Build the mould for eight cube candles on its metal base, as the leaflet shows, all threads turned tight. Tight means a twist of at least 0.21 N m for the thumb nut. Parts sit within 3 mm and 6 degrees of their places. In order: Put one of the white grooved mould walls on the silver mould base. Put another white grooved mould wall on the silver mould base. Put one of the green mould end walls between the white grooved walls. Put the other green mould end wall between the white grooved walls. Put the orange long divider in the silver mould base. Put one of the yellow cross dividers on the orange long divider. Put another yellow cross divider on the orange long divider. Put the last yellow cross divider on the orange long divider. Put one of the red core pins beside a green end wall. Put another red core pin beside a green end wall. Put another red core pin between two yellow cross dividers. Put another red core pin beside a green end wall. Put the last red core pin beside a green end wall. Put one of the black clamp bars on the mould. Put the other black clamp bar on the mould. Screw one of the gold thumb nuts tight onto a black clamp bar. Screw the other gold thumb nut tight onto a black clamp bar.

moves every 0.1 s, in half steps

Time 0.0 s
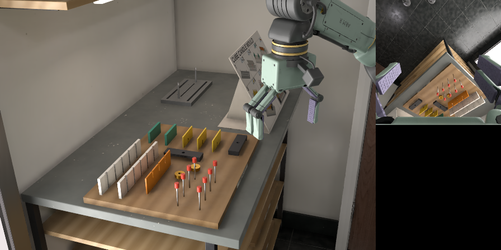C524 R538588450500600500408500461120e605571492

hold
B502499501
B507496505
B514491511
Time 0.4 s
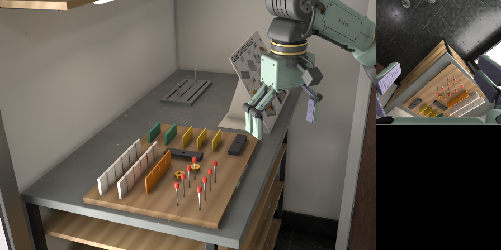C524 R538588451500600500408500460120e605570493

B521486517
B528482522
B534479526
B540476531
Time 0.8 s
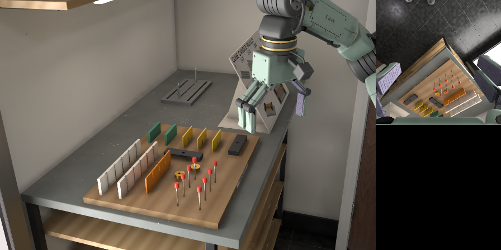C524 R534588459500600500411500453120e599570504

B545473534
B549471537
B553469541
B557466545
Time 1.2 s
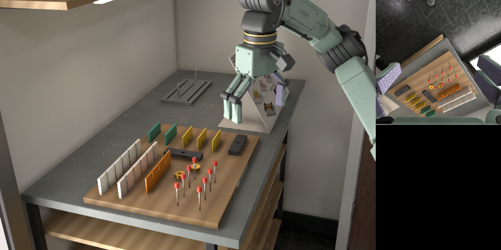C524 R527588471500600500418500443120e586570523

B558465545
B560464546
B561464547
B560465546
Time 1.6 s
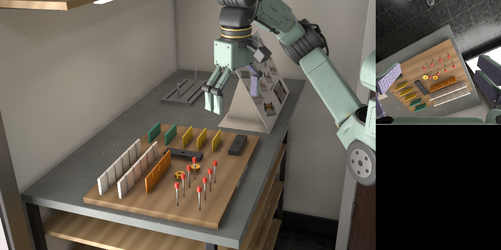C524 R516588486500600500426500432120e568570545

B560465546
B557467544
B555467543
B551469539
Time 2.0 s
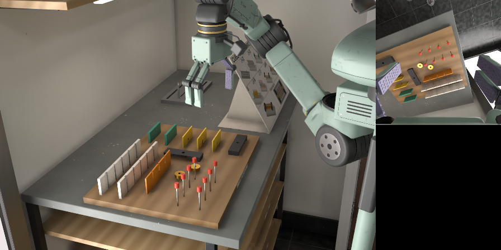C524 R505588497500600500436500423120e548570563

B547472536
B542475533
B536478528
B529481523
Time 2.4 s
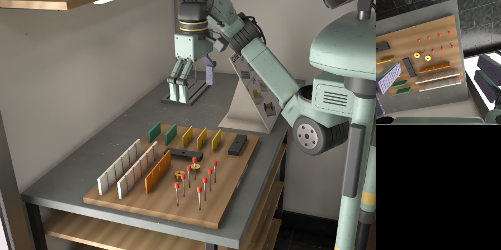C524 R496588503500600500443500418120e531571574

B523485518
B516490513
B510494508
hold
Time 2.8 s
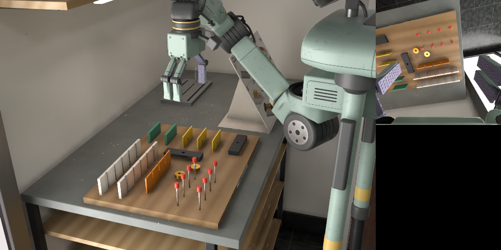C524 R492588506500600500446500416120e524571579

hold
hold
hold
hold
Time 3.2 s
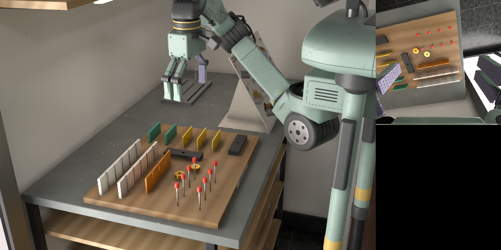C524 R492588506500600500446500416120e524571579

R497528508500500500460
R492556520500502500460
R471576536500512500460
R451586546500528500460
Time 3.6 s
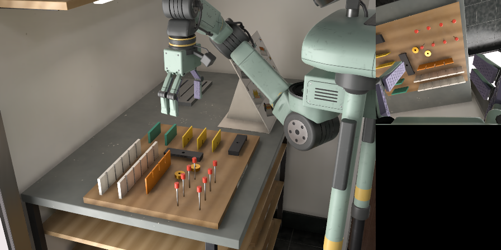C524 R489598510500600500443500418110e524576584

R435586549500552500460
R423576552500572500460
R411570556500580500460
R403564557499578503460
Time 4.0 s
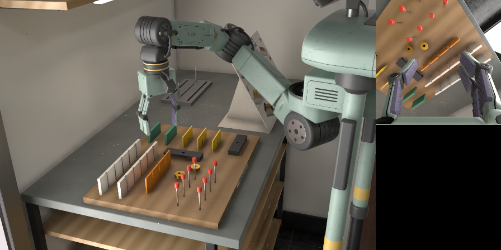C524 R470618523501600500408501460070e526581589

R401562558499576503460
R401562558501574502467
R403562557501572502500
R410556552501568502500
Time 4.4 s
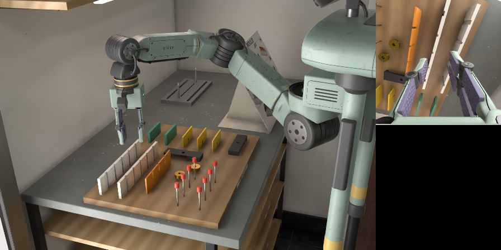C524 R452630534501600500400501507038e522585588

R432542539502552504500
R457526525502534504500
R477512513501518502500
hold
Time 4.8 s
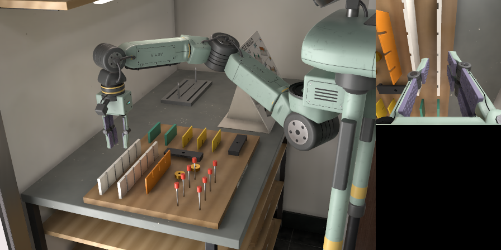C524 R441637540501600500406501535032e518587586

hold
R500498500
hold
hold
Re506482495
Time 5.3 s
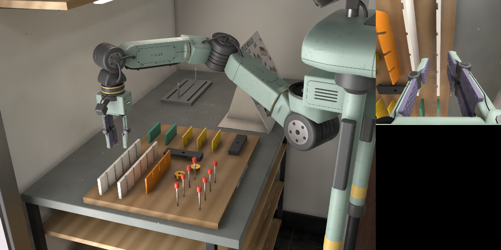C524 R441637540500600500406500535032e518587586

Re514460487
Re515450480
Re516450477
Re514456478
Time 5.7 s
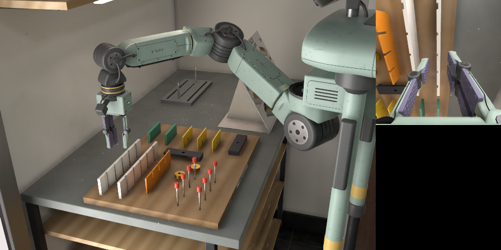C524 R441637540500600500406500535032e521577582

hold
hold
hold
R500518500500500500483
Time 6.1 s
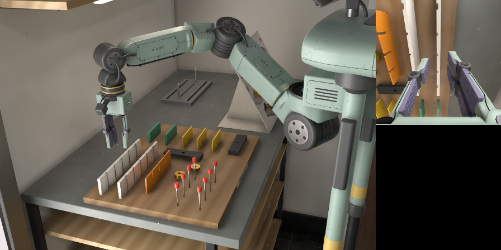C524 R441637540500600500406500535032e521575580

R499538498e492534520
R500548500e488550526
R500550500501500502500e489554528
R500550500e490554525
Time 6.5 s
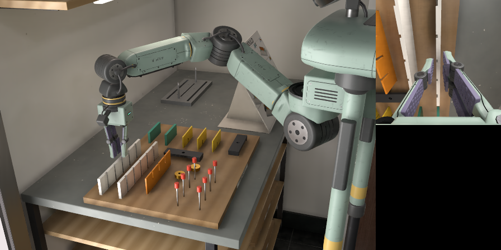C524 R441644540500600500406500535016e519583585

R499550498e488554521
R497544499e489554519
R499534498e489548514
R502518499e495528509
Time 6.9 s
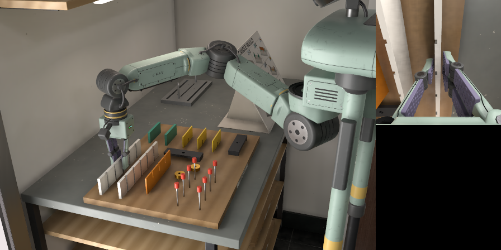C524 R441655539499600500406499535015e517595589

hold
hold
R498500501500500500485
hold
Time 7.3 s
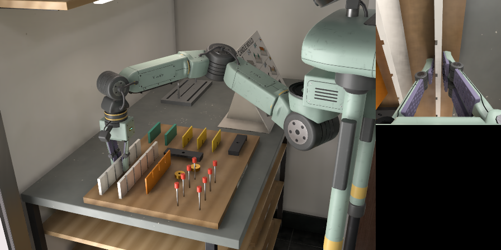C524 R441656540499600500406499535013e516596589

R500500500
hold
hold
hold
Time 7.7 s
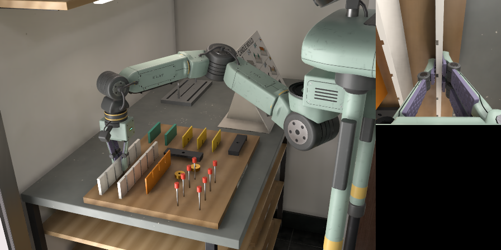C524 R441656540499600500406499535008e516596589

hold
hold
R500480500
R500458500
R500434500
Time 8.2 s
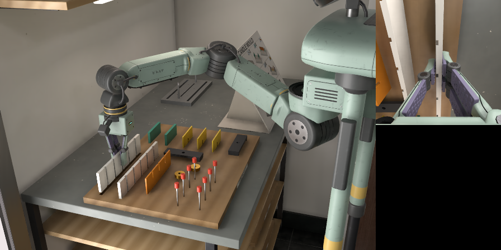C524 R441652540499600500406499535008e517594589

R500420500
R500426500
R502446499
R500474500
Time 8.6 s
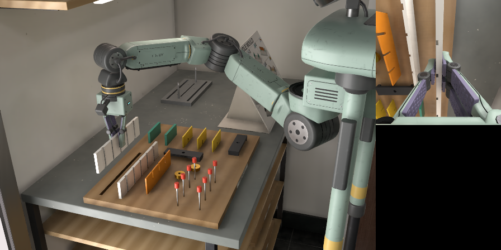C524 R441636539499600500406499535008e518588586

R500492500
hold
hold
R500500509
R503496539e519490511
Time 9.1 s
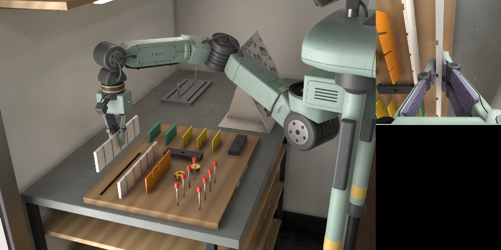C524 R441636540499600500406499535008e518587586

R508488587e543478521
R517482618499500498500e557470526
R521484608e552474521
R515490568500500500500e535482512
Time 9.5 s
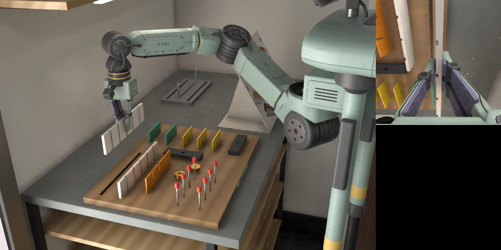C524 R443633561500600500406500535008e528582591

R506496522
hold
R499498498
hold
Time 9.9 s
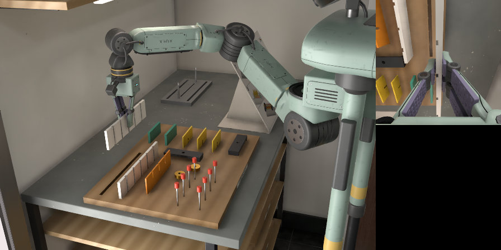C524 R444632564500600500406500535008e530581592

R503500505
R509500523e508518516
R513500532e510524522
R508500521e507516514
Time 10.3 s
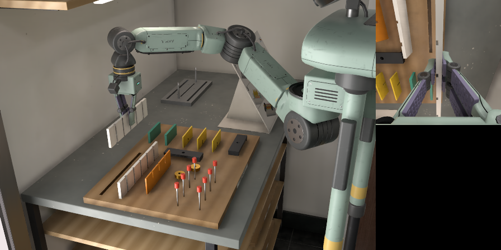C524 R445632567500600500406500535008e531584594

hold
hold
hold
Re502490495
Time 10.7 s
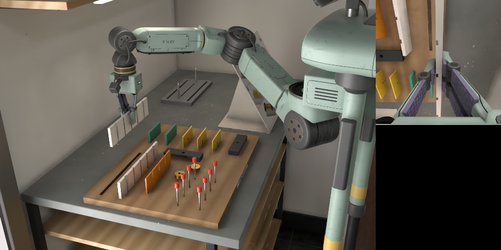C524 R446632569500600500406500535008e531585595

Re507472488
Re510456480
Re512450474
Re508458476
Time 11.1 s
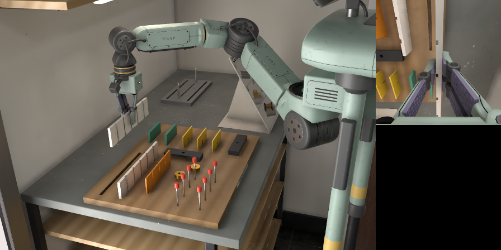C524 R446632569500600500406500535008e533577591

hold
hold
hold
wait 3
R499500503
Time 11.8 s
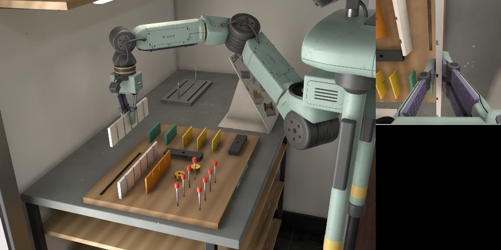C524 R446632569500600500406500535008e534574590

R499498516e500514509
R498498537e497532521
R497500546e497540526
R498502537e498532519
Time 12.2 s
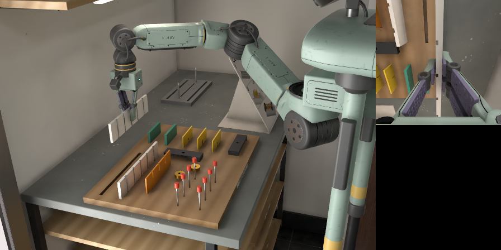C524 R445632575500600500406500535008e533580593

Re499514507
hold
hold
hold
R501500502
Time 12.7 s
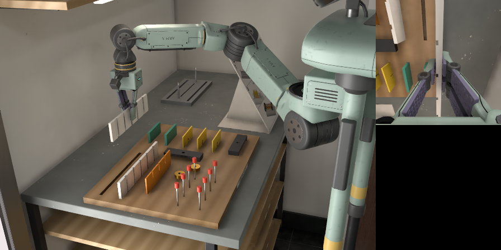C524 R445632577500600500406500535008e533582594

R497504512499500498500
R490512534498500496500e491500495
R484524563496500495500e487496491
R481526591e486498489
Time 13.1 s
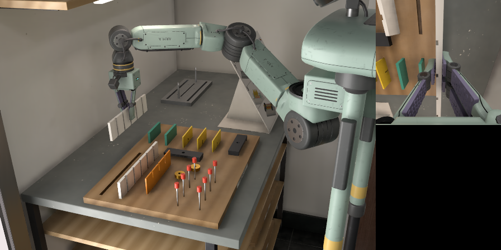C524 R443635585502600498406503535008e531582593

R485524612e486498489
R491514615502502504500e486496489
R495504606504500505500e489496490
R500498578506500504500e491496491
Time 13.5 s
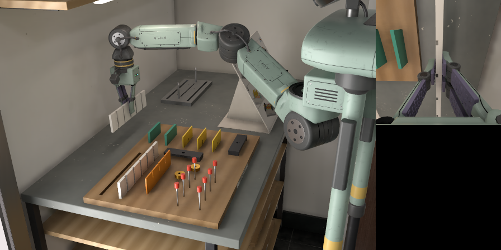C524 R440639609501600498406502535008e528582591

R499496540e497496495
R500498513503500501500e501498497
hold
hold
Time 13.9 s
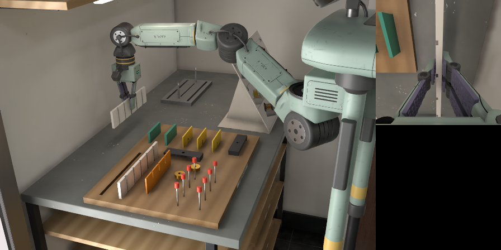C524 R440639614500600500406500535008e527582590

hold
R502498499500488500500e503508507
R502498499500480500500
R500500500500484500500
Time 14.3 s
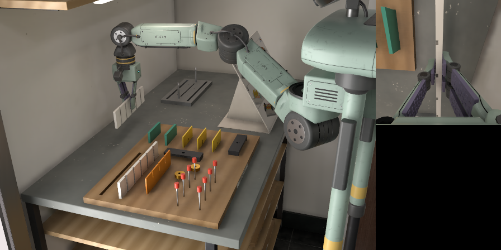C524 R440639614500600500404500526008e528583591

hold
hold
Re503506505
hold
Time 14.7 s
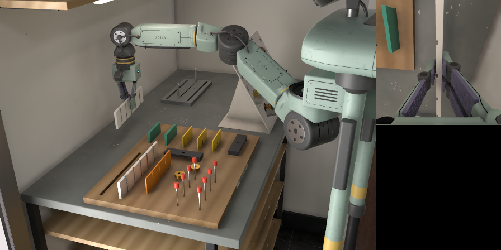C524 R440639614500600500403500525008e528583592

hold
R500494500
R500488500e498504501
R500486500e499508503
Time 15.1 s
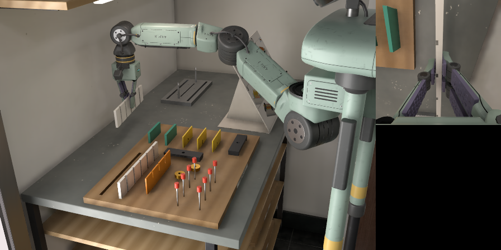C524 R440637614500600500403500525008e527584592

R500490500e499508503
R500494500
hold
hold
hold
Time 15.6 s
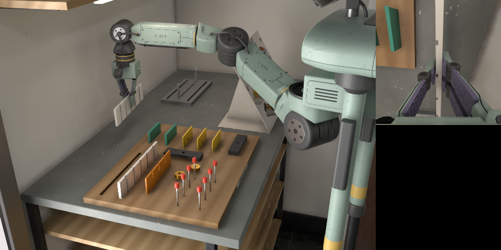C524 R440636614500600500403500525008e527585592

Re499482489
Re498470481
Re497470479
Re497476479
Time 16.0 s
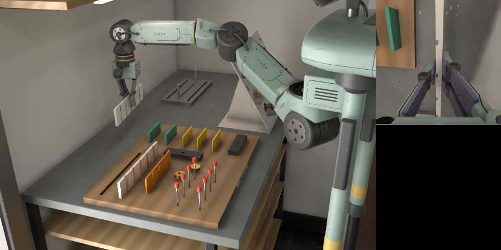C524 R440636614500600500403500525008e527580589

hold
hold
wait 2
B500499500
B501495500
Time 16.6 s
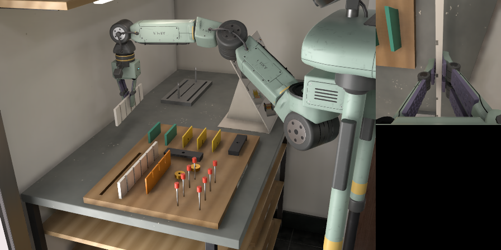C524 R440636614500600500403500525008e527579588

B502490500
B503485500
B504480500
B506476500
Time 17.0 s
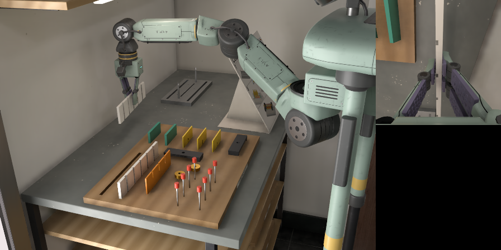C524 R442636620500600500403500525008e529579594

B506473500
B507470500
B508466499
B508463499
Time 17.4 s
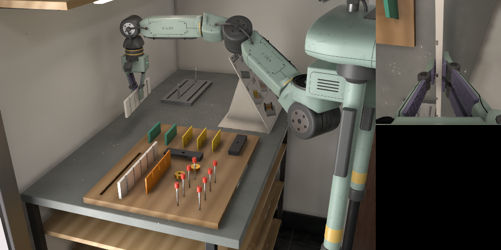C524 R447636632500600500403500525008e533579606

B509460500
B509459500
B509458500
B509457500
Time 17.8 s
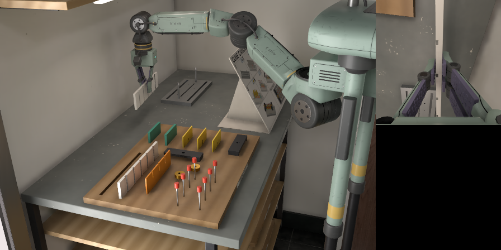C524 R452636648500600500403500525008e540579624

B510457500
B510458499
B510457500
B509459500
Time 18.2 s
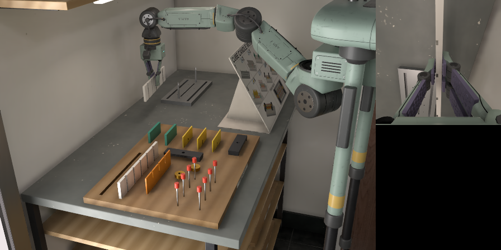C524 R460636668500600500403500525008e546579642

B509460500
B508463499
B508465500
B507469500
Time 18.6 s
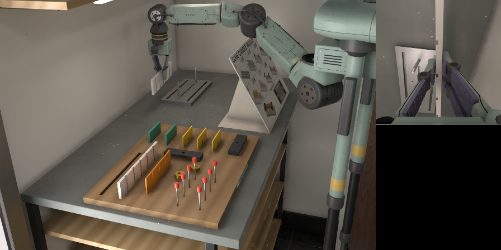C524 R466636685500600500403500525008e552579658

B506472500
B505475500
B505479500
B504484500
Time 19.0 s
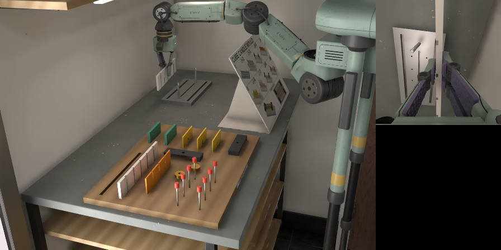C524 R469636694500600500403500525008e556579669

B503488500
B502493500
hold
hold
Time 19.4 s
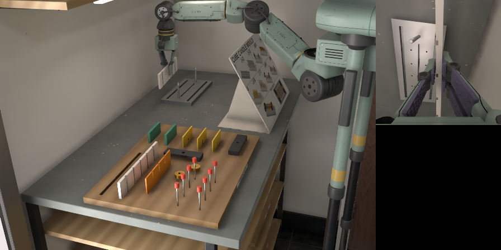C524 R471636699500600500403500525008e557579672

hold
hold
hold
E509503
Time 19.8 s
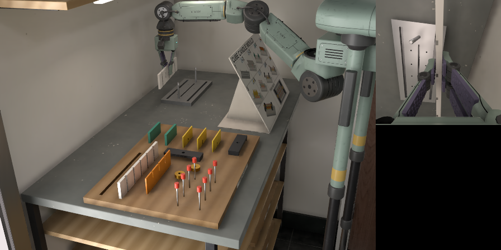C524 R471636698500600500403500525008e557579672

E531512
E560524
E577531
E574529
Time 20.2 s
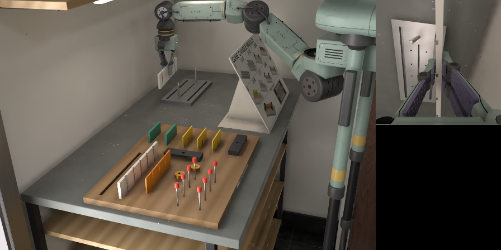C524 R471636698500600500403500525008e557579672

E550520
hold
hold
hold
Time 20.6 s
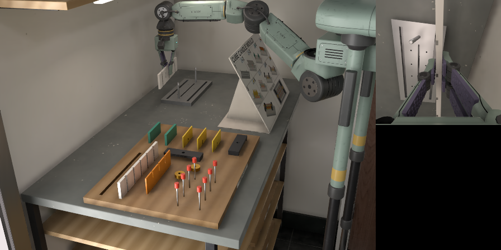C524 R471636698500600500403500525008e557579672

hold
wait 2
R500500502
R507514517500504500500
R526546554498510502500
